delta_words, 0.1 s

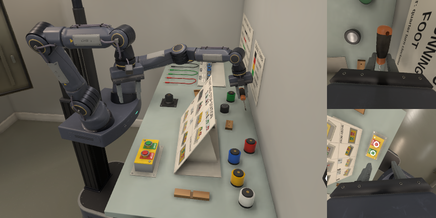R -144 438 808, -1 100 0, -94 -1 -34, 56. L 394 646 1165, 23 97 -5, 96 -24 -14, 28. Base. Camera 769, -2 52 85, 100 4 0

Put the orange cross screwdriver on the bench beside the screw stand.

R near 1 L right 3 down 52 near 2 tipaway 1 cw 2 tipright 1 close 28
